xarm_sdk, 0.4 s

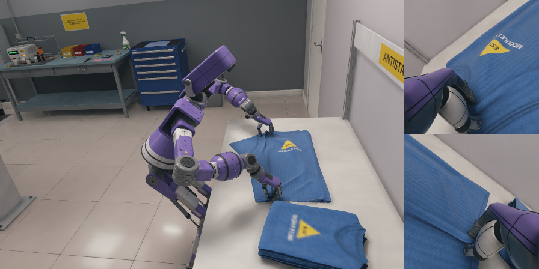R 475 -306 16, 0 0 -100, 100 0 0, 6, tips 15 33 125, 21 53 126, 4 56 125, -12 54 122. L 446 278 16, 1 0 -100, -100 1 -1, 28, tips 15 -22 124, 21 -64 125, 4 -66 125, -13 -65 122. Base. Camera 466 -1424 939, -22 86 -46, 98 18 -11
right.set_servo_cartesian([474.5, -305.6, 16.3, -179.9, -0.1, 89.7])
right.set_gripper_position(56)
right.move_thumb(14.9, 33.0, 124.9)
right.move_index(21.4, 52.9, 126.1)
right.move_middle(4.5, 55.9, 125.1)
right.move_ring(-12.4, 54.3, 121.8)
left.set_servo_cartesian([445.8, 278.0, 15.8, -179.6, -0.1, -90.6])
left.set_gripper_position(248)
left.move_thumb(14.8, -22.1, 124.2)
left.move_index(21.0, -64.3, 125.3)
left.move_middle(4.2, -65.7, 125.1)
left.move_ring(-12.6, -65.4, 121.8)
base.move(0.0, 0.0, 0.0)

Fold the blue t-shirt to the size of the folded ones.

right.set_servo_cartesian([474.2, -305.6, 13.5, -179.6, 0.0, 89.7])
right.set_gripper_position(0)
right.move_thumb(14.9, 36.4, 124.2)
right.move_index(20.9, 49.6, 125.0)
right.move_middle(4.4, 48.8, 125.4)
right.move_ring(-12.5, 46.7, 121.9)
left.set_servo_cartesian([445.0, 278.0, 12.8, -180.0, -0.1, -90.6])
left.set_gripper_position(120)
left.move_thumb(14.7, -28.9, 124.6)
left.move_index(21.0, -57.1, 125.5)
left.move_middle(4.3, -57.7, 125.1)
left.move_ring(-12.6, -56.2, 121.8)
base.move(-0.1, 0.2, 0.0)
